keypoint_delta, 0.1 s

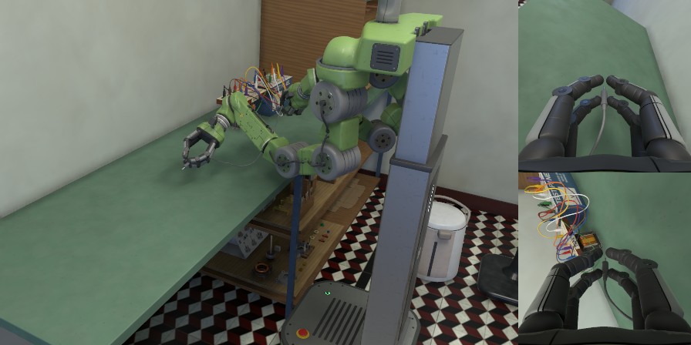R 124 570 1724, -32 61 72, 22 79 -57, 3, tips 18 -10 146, 18 10 146, -18 11 147, -18 -11 147. L -202 641 1380, -55 51 -66, -83 -40 38, 3, tips 18 9 146, 18 -9 147, -18 -11 147, -18 11 147. Base. Camera 742, 1 44 90, 100 -3 0

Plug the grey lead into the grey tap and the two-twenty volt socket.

R500500500502503498500496503t500500500i500500500m500474486r500525487 L500500500497498502504502498t500500500i500499500m500520490r500483492 B500500500
